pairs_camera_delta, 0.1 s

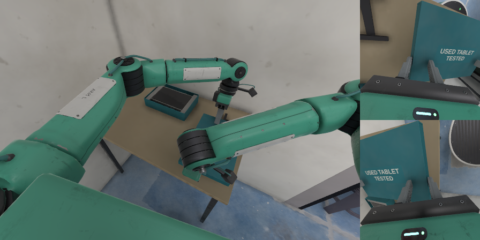R 64 151 517, 15 42 90, -41 85 -33, 38. L 166 -5 655, -14 85 51, -41 42 -81, 39. Base. Head 17 48. Camera 1402, 0 -67 -74

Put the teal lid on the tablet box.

R: position x=+2 y=-18 z=+7 rotation rx=+1.0 ry=-3.2 rz=-4.3 grip=-2 | L: position x=-23 y=-18 z=+7 rotation rx=-1.1 ry=-3.6 rz=-4.0 grip=-2 | base forward=+0 left=+0 turn_left=+0.0
